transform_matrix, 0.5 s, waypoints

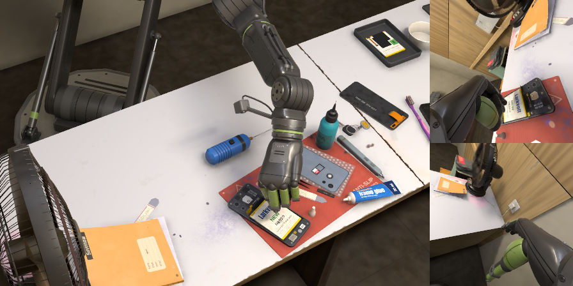R 425 28 303, 0 0 -100, 100 0 0, 96, tips 15 -12 123, 21 106 124, 4 106 125, -13 107 122, -28 104 102. L 578 646 45, 20 27 -94, -97 18 -16, 0, tips 21 -44 80, 18 -48 125, 6 -43 75, -10 -40 66, -22 -39 60. Camera 1325 641 1065, -65 -11 -76, -24 97 6
right matrix: 0.000 1.000 -0.002 0.425 1.000 0.000 -0.002 0.028 -0.002 -0.002 -1.000 0.303; gripper: 0.096; thumb: 0.015 -0.012 0.123; index: 0.021 0.106 0.124; middle: 0.004 0.106 0.125; ring: -0.013 0.107 0.122; little: -0.028 0.104 0.102
left matrix: -0.129 -0.970 0.204 0.578 -0.946 0.182 0.267 0.646 -0.297 -0.159 -0.942 0.045; gripper: 0.000; thumb: 0.021 -0.044 0.080; index: 0.018 -0.048 0.125; middle: 0.006 -0.043 0.075; ring: -0.010 -0.040 0.066; little: -0.022 -0.039 0.060

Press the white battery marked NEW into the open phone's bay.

right matrix: 0.000 1.000 -0.003 0.426 1.000 0.000 -0.002 0.028 -0.002 -0.003 -1.000 0.303
left matrix: 0.106 -0.949 0.296 0.577 -0.979 -0.048 0.197 0.648 -0.173 -0.310 -0.935 0.024; thumb: 0.021 -0.045 0.081; middle: 0.006 -0.044 0.075; ring: -0.010 -0.041 0.066
